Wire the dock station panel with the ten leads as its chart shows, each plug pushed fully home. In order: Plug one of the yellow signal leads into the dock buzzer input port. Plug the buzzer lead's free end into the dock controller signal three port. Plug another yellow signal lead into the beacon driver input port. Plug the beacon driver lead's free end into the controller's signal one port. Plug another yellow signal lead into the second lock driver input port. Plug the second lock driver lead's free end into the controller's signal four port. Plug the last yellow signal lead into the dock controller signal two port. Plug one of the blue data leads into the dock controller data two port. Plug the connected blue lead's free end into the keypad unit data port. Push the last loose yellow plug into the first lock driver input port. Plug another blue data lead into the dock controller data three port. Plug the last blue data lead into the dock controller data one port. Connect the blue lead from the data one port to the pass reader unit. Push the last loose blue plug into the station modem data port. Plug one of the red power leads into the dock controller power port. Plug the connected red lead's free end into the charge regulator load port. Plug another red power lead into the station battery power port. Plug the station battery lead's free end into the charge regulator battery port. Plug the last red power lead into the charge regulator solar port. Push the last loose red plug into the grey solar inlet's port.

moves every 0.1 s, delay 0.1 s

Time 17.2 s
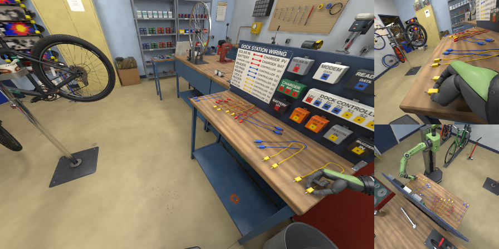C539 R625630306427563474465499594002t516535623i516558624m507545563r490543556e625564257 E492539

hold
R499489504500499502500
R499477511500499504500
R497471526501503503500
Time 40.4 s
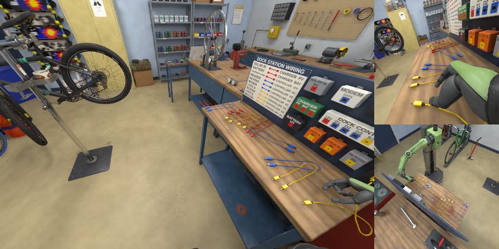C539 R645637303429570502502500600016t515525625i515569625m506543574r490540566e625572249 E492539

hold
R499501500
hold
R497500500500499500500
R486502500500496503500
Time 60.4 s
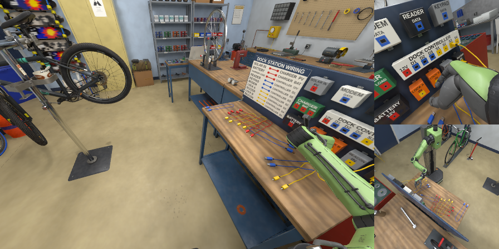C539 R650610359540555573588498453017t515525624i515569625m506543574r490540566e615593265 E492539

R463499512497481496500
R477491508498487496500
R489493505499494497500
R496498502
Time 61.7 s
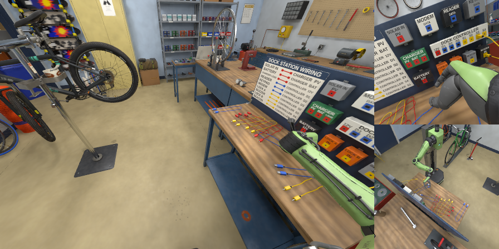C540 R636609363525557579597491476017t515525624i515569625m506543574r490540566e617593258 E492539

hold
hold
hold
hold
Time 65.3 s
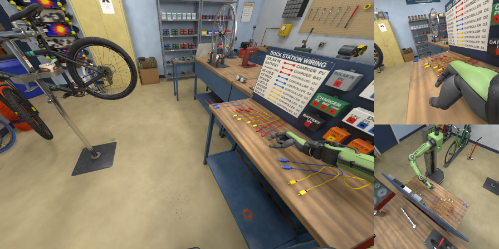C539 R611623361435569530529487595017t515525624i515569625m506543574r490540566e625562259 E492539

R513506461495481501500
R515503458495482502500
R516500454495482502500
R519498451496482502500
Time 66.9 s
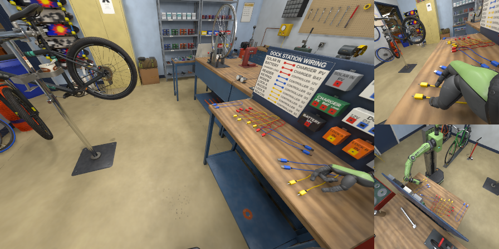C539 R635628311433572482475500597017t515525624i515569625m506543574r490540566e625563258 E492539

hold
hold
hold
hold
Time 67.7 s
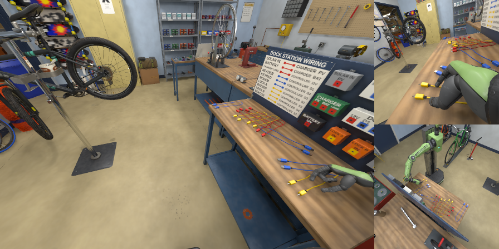C539 R633629310431570481474500596017t515525624i515569625m506543574r490540566e625563258 E492539

R474511493499495506500
R480512494500497504500
R488511496
R494509498500501499500
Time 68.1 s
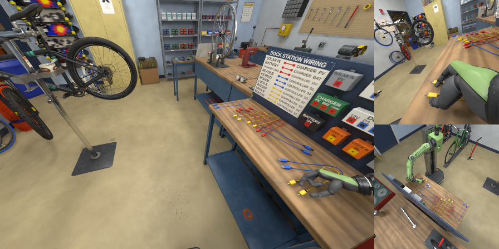C539 R622633307427564474466499594017t515525624i515569625m506543574r490540566e625564256 E492539

R498507499
hold
hold
hold
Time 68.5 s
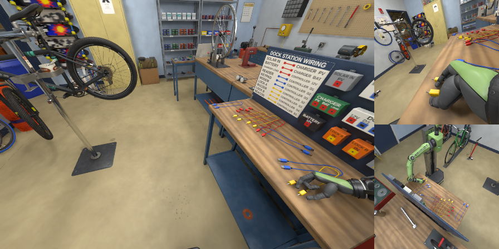C539 R621636307427564475467500594017t515525624i515569625m506543574r490540566e626565255 E492539

R500500500
Rt500503500i500497500
R501500499500501500500t500504500
R503501499501502501500t501511498i501490498m500500498r500500498
R502501499t500504500i500496500m500500501r500500501
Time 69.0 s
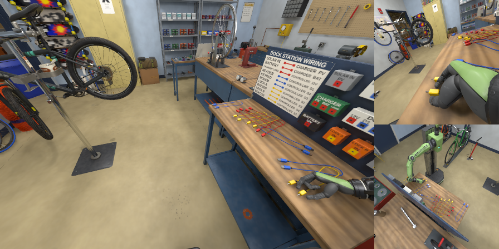C539 R621636307427564476468499595012t515528624i516567625m506543574r490540566e626565255 E492539

R500500499500501500500t500502501r500500501
Rt499500501i499500501r500500501
Rt500502500i500497500
R500500500t500504500i500496500
Rt499504500i500496500
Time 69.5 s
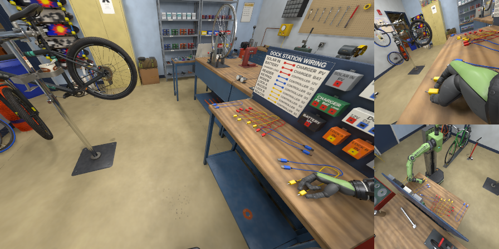C539 R622636306427564477469499595006t515532624i515562625m506543574r490540566e626566254 E492539

Rt499504500i500496500
Rt500507498i501493498m500500499r500500499
Rt501517493i503483493m500500497r500500497
Rt501519492i503482492
Rt501511496i502490496m500500497r500500497
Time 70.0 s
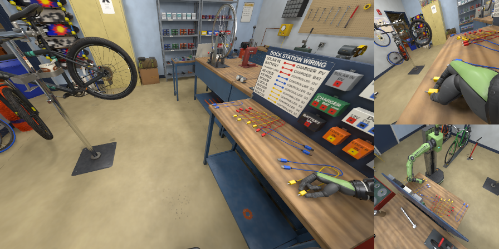C539 R622636306427564477469499595001t516535624i516559625m506543573r490540565e626566254 E492539

Rm500500497r500500497
Rm500500497
Rm500500497r500500497
hold
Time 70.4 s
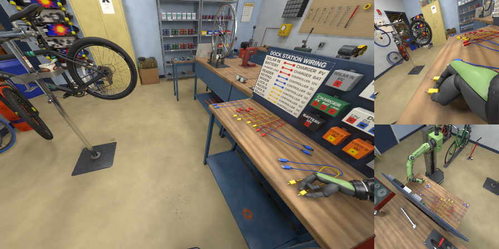C539 R622636306427564477469499595001t516535624i516559625m506544569r490540561e626566254 E492539

Rm500500497r500501497
hold
Rm500500497r500501498
hold
Rm500501497r500501499
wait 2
Rt502516494i502484494r500501499
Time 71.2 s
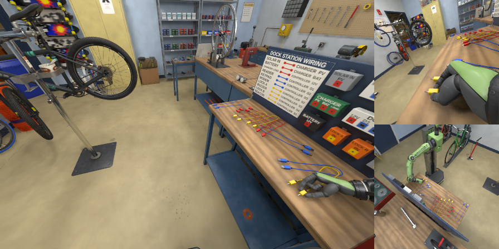C539 R622636306427564477469499595002t516535624i516559625m506545563r490542557e626566254 E492539

Rt502518493i503482493
Rt502519493
Ri503481493
hold
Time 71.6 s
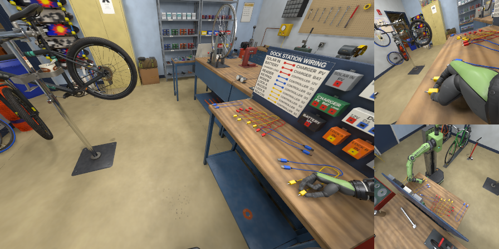C539 R622636306427564477469499595001t516536624i517559625m506545563r490543556e626566254 E492539

hold
R499489502500497501500
R497479505500493501500
R493473513500486497500
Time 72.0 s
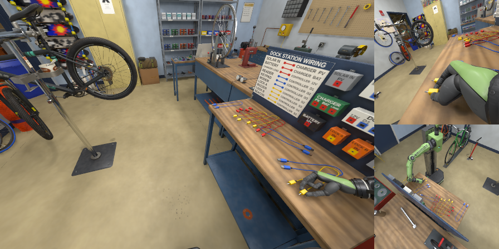C539 R621633307427563475466499594001t516536624i516559625m506545563r490543556e625565255 E492539

R488471518501480494500
R486471519501478494500
R488469516500479496500
R497463506497484501500
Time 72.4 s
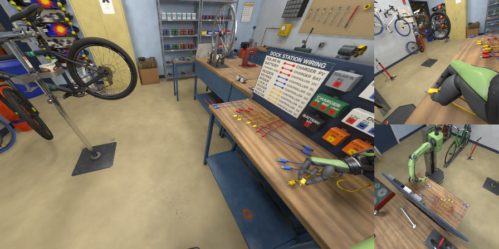C539 R617621313442569457441501581001t516536624i516559625m506545563r490543556e623555267 E492539

R505459496495491505500
R508466491496496506500t503521492i504479491
R506477491497498504500t503525489i505475488
R503488494t504529486i506471485
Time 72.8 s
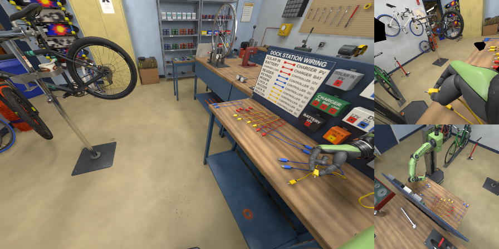C539 R619605312445563446431502572001t516536624i516559625m506545563r490543556e620549274 E492539

R500496498499500501500t504528487i505472486
R499500499499500501500t503520492i504480491m500501499
Rt502518493i503482492
Ri502481492
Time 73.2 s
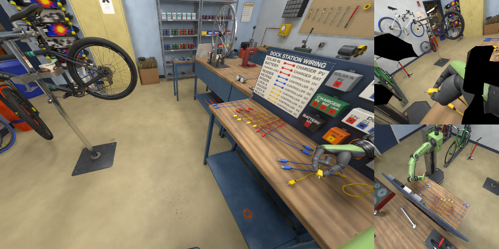C539 R620604311444562445431502572001t516536624i519559625m506545562r490543556e620549274 E492539

hold
R500499500
R500495500e500496500
R500489500e500489500
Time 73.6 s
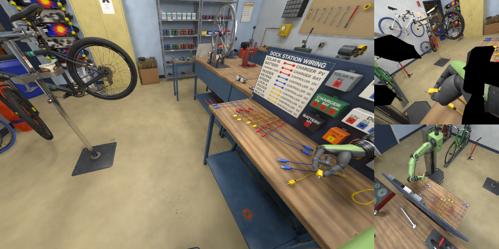C539 R620604311444562445431502572001t516536624i516559625m506545562r490543556e620549274 E492539

R499482500e500483500
R499477500e500479500
R499473500e500477500
R500474500e500477500
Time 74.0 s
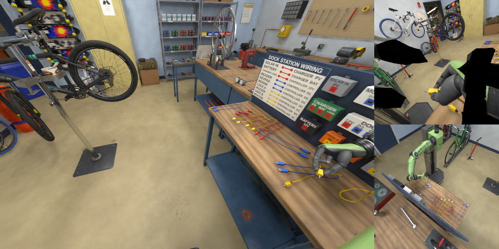C539 R620603311444561444431502572001t516536624i516559625m506545562r490543556e620550274 E492539

R500477499e500478500
R499478499e500479500
R499477499e500478500
R499477499e500478500
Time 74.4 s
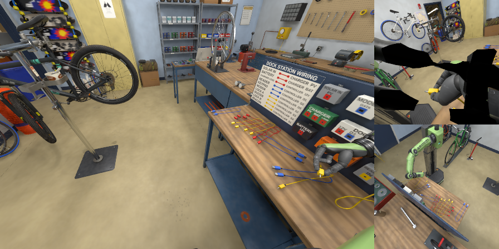C539 R620602311444561444431502572001t516536624i516559625m506545562r490543556e620550274 E492539

R499478500e500478500
R499478500e500478500
R499478499e500478500
R499476499e500478500
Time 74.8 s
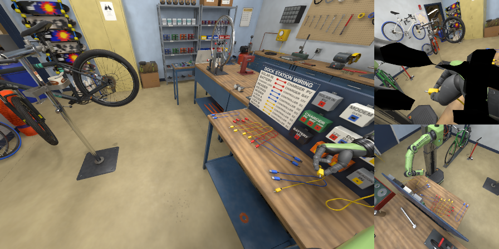C539 R620603311444561444431502572001t516536624i516559625m506545562r490543556e620550274 E492539

R499478499e500479500
R499483500e500480499
R499490500e500486499
R500496500e500494500
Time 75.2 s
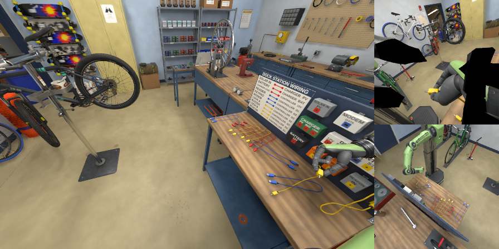C539 R620604311444562445431502572001t516536624i516559625m506545562r490543556e620550274 E492539

hold
hold
hold
hold
hold
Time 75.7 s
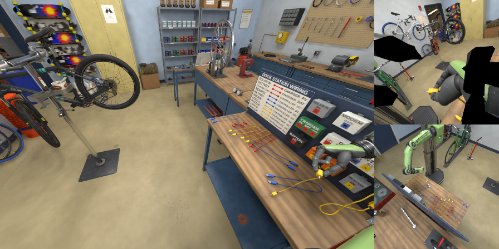C539 R620604311444562445431502572001t516536624i516559625m506545562r490543556e620549274 E492539

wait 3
R500497501
R500488505500501500500
R500477511501503500500
R499468524504509500500
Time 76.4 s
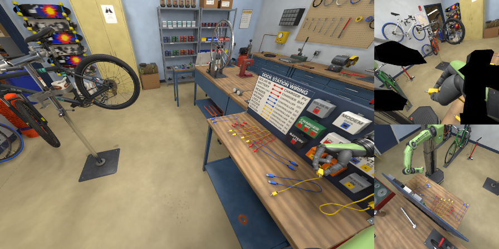C539 R620602312444562445431502572001t516536624i516559625m506545562r490543556e620549274 E492539

R497464536506516499500
R495469544508521500500t503520492i504479491m500500501
R495476547509524501500t504525489i505475488
R497477548509525503500t504529487i505471485
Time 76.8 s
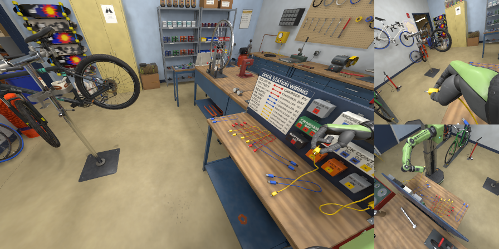C539 R619588327435566463448496585001t516536624i516559625m506545562r490543556e620544272 E492539

R499475546509526506500t504532484i505467482
R505468539507525510500t505536481i507464479
R512462528503523513500t506539477i508461475
R521463503496515515500
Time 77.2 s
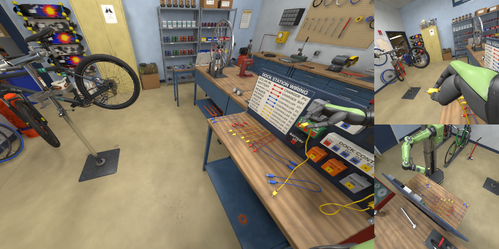C539 R618576347422562498483482597001t516536624i516558625m506545562r490543556e622544266 E492539

R527465480492507515500
R524461471491501510500t506538478
R516455472492498504500
R504447481496498497500
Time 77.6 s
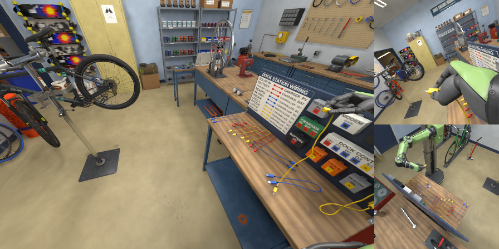C539 R628559343411546504500490600000t516537623i516559625m506545562r490543556e622542264 E492539

R495444492501498493500
R491454499503499492500
R492468501502499494500
R496484501501500497500t505535481i508463478
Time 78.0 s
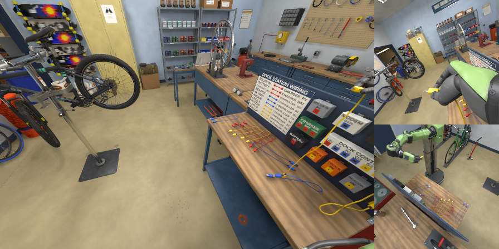C539 R628537338415553503498491600000t516537623i516559625m506545562r490543556e619530266 E492539

Rt504529486i506469484m500500499r500501499
R500500500t503521491i504476489m500500498
Rt502517494i503481492m500500499
Ri503481492
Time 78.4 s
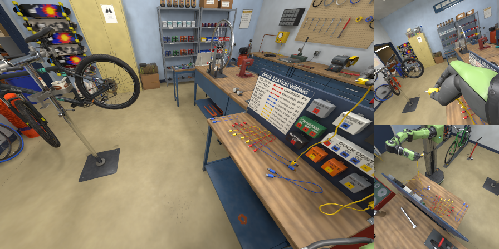C539 R627533339417555503498491600001t516537623i516559625m506545562r490544555e618528266 E492539

Rm500500501r500499500
hold
hold
hold
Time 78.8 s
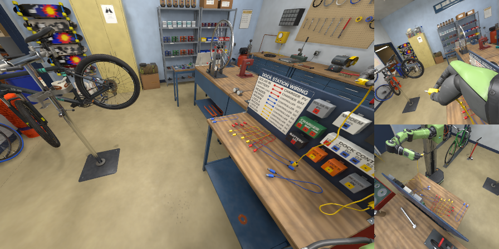C539 R627533339417555503497491600002t516535624i516559625m506545562r490543555e618528266 E492539

R499500500
R499500500
hold
hold
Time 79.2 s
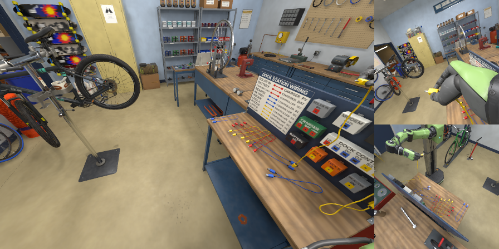C539 R627533339416555503497491600002t516535624i516559625m506545562r490543555e618528266 E492539

hold
hold
hold
hold
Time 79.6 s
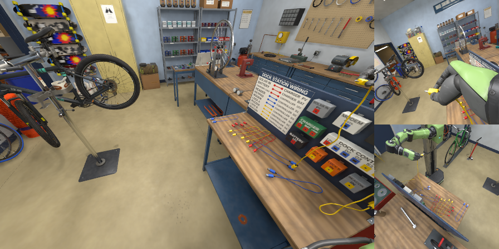C539 R627533339416555503497491600002t516535624i516559625m506545562r490543555e618528266 E492539

hold
hold
hold
hold
